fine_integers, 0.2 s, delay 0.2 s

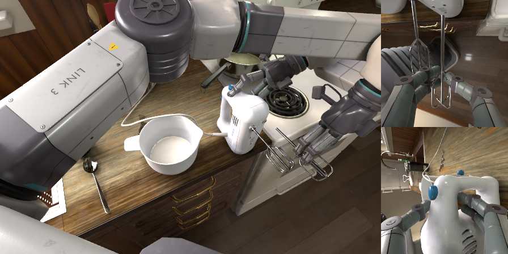R 537 44 1069, -43 72 -55, 41 -38 -83, 46, tips 0 -30 145, 12 29 146, -12 36 146. L 406 -139 1071, -25 24 -94, 64 -68 -34, 3, tips 0 8 145, 12 -13 146, -12 -12 146. Camera 105 24 1481, 57 21 -79, 32 -95 -2
53698,4377,106929,-20269,-7355,2257,4594,0,-3028,14475,1151,2925,14637,-1152,3626,14626,40585,-13882,107141,-26158,-10442,2110,323,0,785,14466,1152,-1310,14640,-1152,-1187,14596

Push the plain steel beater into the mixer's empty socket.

53707,4312,106918,-20247,-7354,2276,3094,0,52,13290,1152,272,13828,-1151,1160,14035,40639,-13713,107212,-26157,-10446,2106,57,0,-1935,12723,1152,1111,13475,-1151,1131,13449
